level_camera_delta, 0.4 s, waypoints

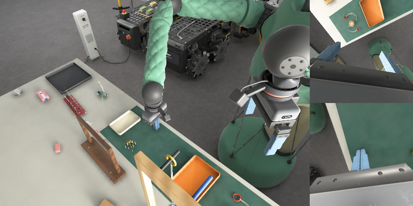R -53 776 617, 0 100 0, -65 0 -76, 1. L 215 425 316, 0 100 0, -7 0 100, 110. Camera 788, -5 71 70, 100 8 0

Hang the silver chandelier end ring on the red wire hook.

R500500499500501500508 L500500500500500500500
